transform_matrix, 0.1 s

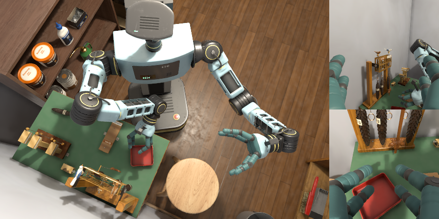R 419 -129 137, 68 -50 -53, -59 -81 0, 33, tips 19 -24 131, 19 25 131, -19 25 131, -19 -24 131. L 517 196 438, 7 -98 18, -100 -7 0, 112, tips 19 66 131, 19 -66 131, -19 -66 131, -19 66 131. Base. Camera 582 -25 1237, -28 4 -96, 13 99 0
right matrix: 0.428 -0.592 0.683 0.419 -0.317 -0.806 -0.500 -0.129 0.846 -0.002 -0.533 0.137; gripper: 0.033; thumb: 0.019 -0.024 0.131; index: 0.019 0.025 0.131; middle: -0.019 0.025 0.131; ring: -0.019 -0.024 0.131
left matrix: -0.010 -0.997 0.073 0.517 0.183 -0.074 -0.980 0.196 0.983 0.004 0.183 0.438; gripper: 0.112; thumb: 0.019 0.066 0.131; index: 0.019 -0.066 0.131; middle: -0.019 -0.066 0.131; ring: -0.019 0.066 0.131
base: 0.000 0.000 0.000

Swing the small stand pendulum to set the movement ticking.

done
